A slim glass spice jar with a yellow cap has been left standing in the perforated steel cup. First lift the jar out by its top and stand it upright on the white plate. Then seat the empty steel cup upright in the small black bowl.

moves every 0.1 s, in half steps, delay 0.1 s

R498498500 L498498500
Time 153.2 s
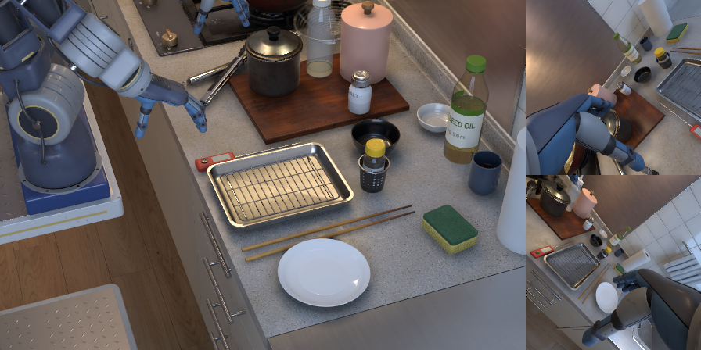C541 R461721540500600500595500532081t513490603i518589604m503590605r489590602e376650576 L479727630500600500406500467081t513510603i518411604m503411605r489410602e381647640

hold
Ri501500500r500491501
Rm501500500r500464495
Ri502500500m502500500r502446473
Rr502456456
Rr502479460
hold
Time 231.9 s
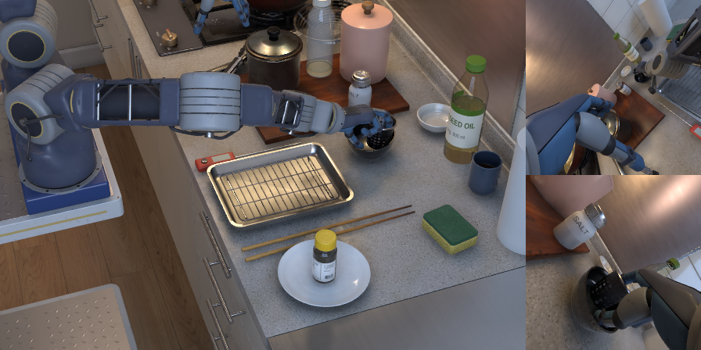C541 R555787615543590509580458543045t513516605i520561606m505586605r492533557e478710541 L479727630500600500406500467081t513510603i518411604m503411605r489410602e381647640

Rm500494500
Rm500492500r499501499
Rt500499500m500491500r500500499
Rm500491500
Rt500500499m500491500
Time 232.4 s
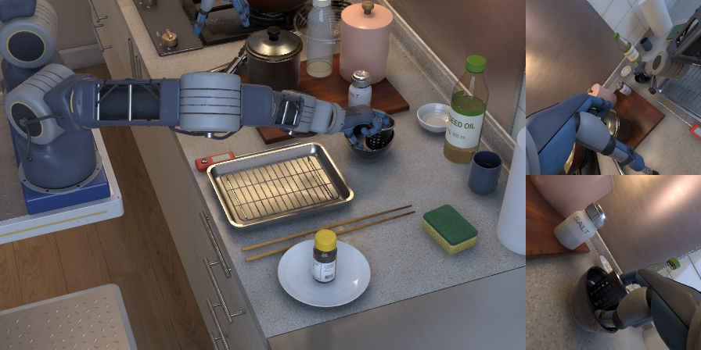C541 R555787615543590509580458543040t513516605i520561606m505576605r491534555e478710541 L479727630500600500406500467081t513510603i518411604m503411605r489410602e381647640

Rm500493500
hold
Rm500496500
Rm500494500
hold
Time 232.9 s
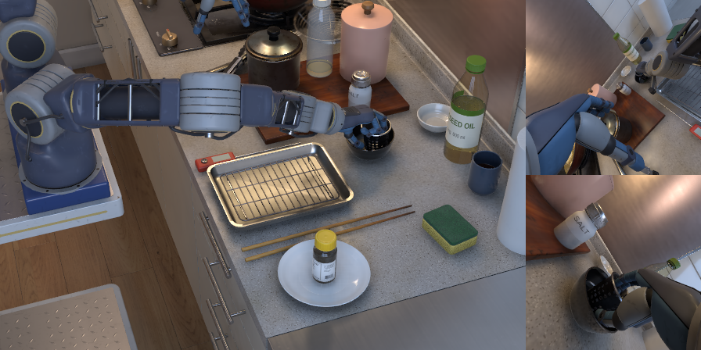C541 R555787615543590509580458543034t513518604i520561606m505566605r492534555e478710541 L479727630500600500406500467081t513510603i518411604m503411605r489410602e381647640

Rt499499501
hold
R496498502
hold
R494494504
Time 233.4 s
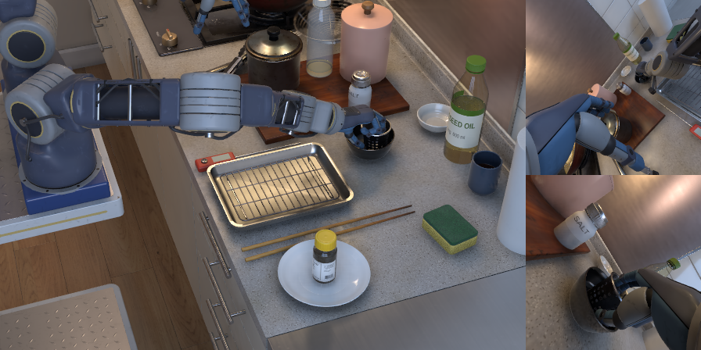C541 R555787615543590509580458543031t512518605i520561606m505561605r492534555e478710541 L479727630500600500406500467081t513510603i518411604m503411605r489410602e381647640

R493490507t500498500
R495488506
R496488504t501500500
R496490502
hold
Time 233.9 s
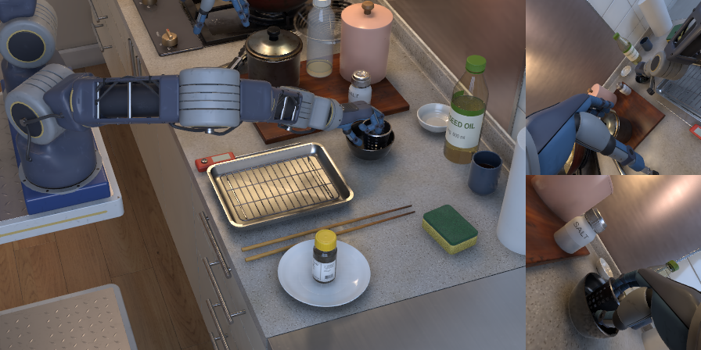C541 R554785616543590509580458543032t512516605i520561606m505561605r492534555e478708542 L479727630500600500406500467081t513510603i518411604m503411605r489410602e381647640

Rt500501500
hold
hold
R498492500
R496482500
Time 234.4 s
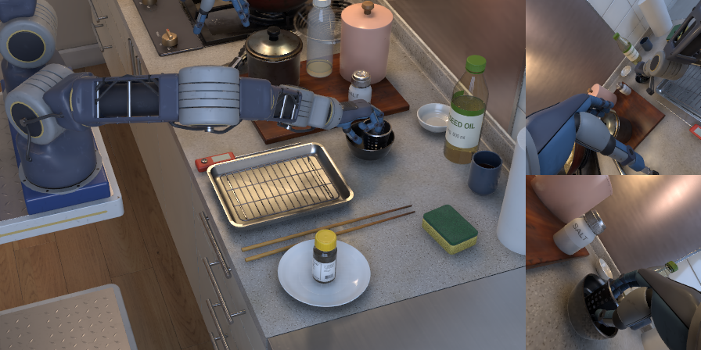C541 R554785616543590509580458543031t513517605i520561606m505561605r492534555e477708542 L479727630500600500406500467081t513510603i518411604m503411605r489410602e381647640

R494476501
R494474499
R494468497
R492462497m500501500
R492446497t500488500i500512500m500513500e478458502
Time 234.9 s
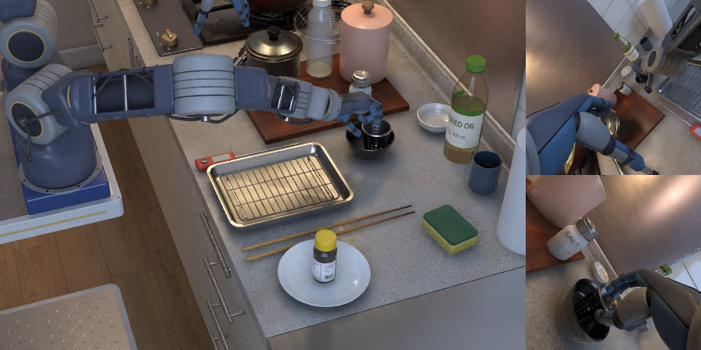C541 R553779616543590509580458543031t513517605i520561606m505561605r492534555e475702543 L479727630500600500406500467081t513510603i518411604m503411605r489410602e381647640

R492428497t500480500i500519500m500520500e470444505
R481422490e458432500
R464424475e445430491
R453436466i500503499e440438481
R451452466e444452477
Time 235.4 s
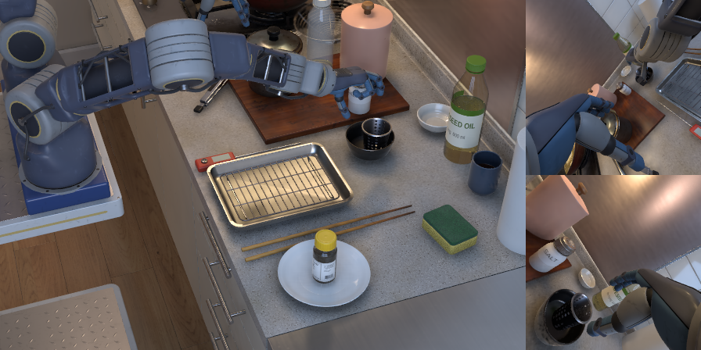C541 R549761613543590509580458543068t513499605i520580606m505580605r492534555e465686542 L479727630500600500406500467081t513510603i518411604m503411605r489410602e381647640

R459466471
R470478478
R481486488
hold
hold
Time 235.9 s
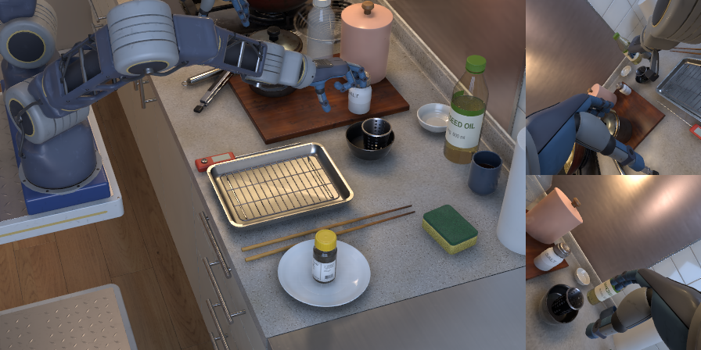C541 R539752606543590509580458543071t513497605i520581605m505581605r492534555e454677538 L479727630500600500406500467081t513510603i518411604m503411605r489410602e381647640

hold
hold
hold
hold
hold
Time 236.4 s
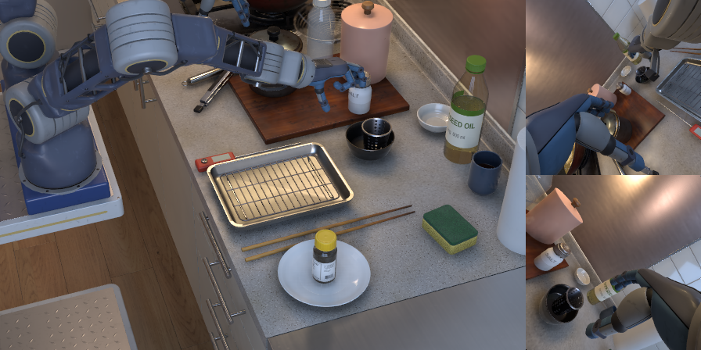C541 R539752606543590509580458543071t513497605i520581605m505581605r492534555e453677538 L479727630500600500406500467081t513510603i518411604m503411605r489410602e381647640

hold
hold
hold
hold
hold
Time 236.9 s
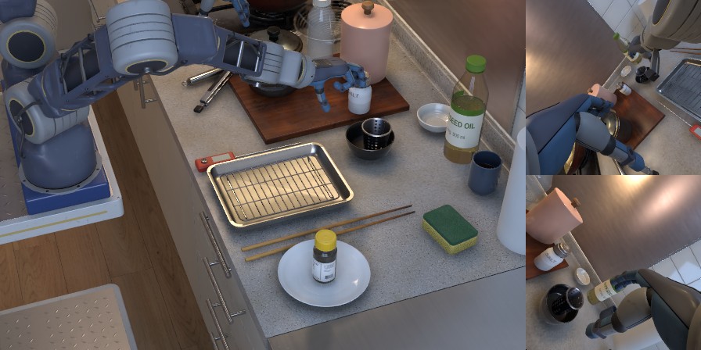C541 R539752606543590509580458543071t513497605i520581605m505581605r492534555e453677538 L479727630500600500406500467081t513510603i518411604m503411605r489410602e381647640

hold
hold
hold
hold
hold
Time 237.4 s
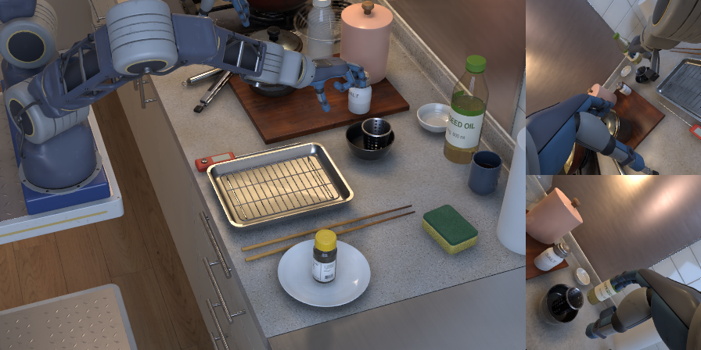C541 R539752606543590509580458543071t513497605i520581605m505581605r492534555e453677538 L479727630500600500406500467081t513510603i518411604m503411605r489410602e381647640

done
